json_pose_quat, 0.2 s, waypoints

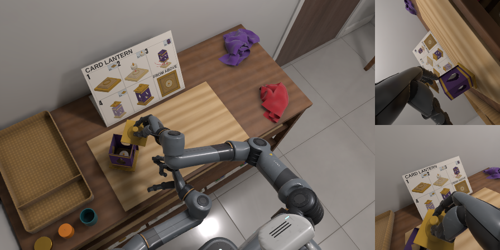R 691 -7 1065, 49 54 -68, 64 -75 -13, 6, tips 16 30 123, 25 61 125, 6 45 64, -13 42 57. L 529 44 1000, 74 66 -13, -66 75 2, 96, tips 17 13 122, 29 -107 123, 6 -107 125, -13 -40 67. Camera 188 289 2239, 30 -35 -89, -65 -76 8
{"right": {"position": [0.691, -0.007, 1.065], "rotation": [0.193, -0.869, -0.294, -0.348], "gripper": 0.006, "thumb": [0.016, 0.030, 0.123], "index": [0.025, 0.061, 0.125], "middle": [0.006, 0.045, 0.064], "ring": [-0.013, 0.042, 0.057]}, "left": {"position": [0.529, 0.044, 1.000], "rotation": [0.613, -0.262, 0.706, 0.240], "gripper": 0.096, "thumb": [0.017, 0.013, 0.122], "index": [0.029, -0.107, 0.123], "middle": [0.006, -0.107, 0.125], "ring": [-0.013, -0.040, 0.067]}}

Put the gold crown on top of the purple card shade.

{"right": {"position": [0.697, 0.036, 1.063], "rotation": [0.210, -0.855, -0.331, -0.339], "gripper": 0.000, "thumb": [0.018, 0.041, 0.120], "index": [0.024, 0.050, 0.121]}, "left": {"middle": [0.006, -0.106, 0.125]}}
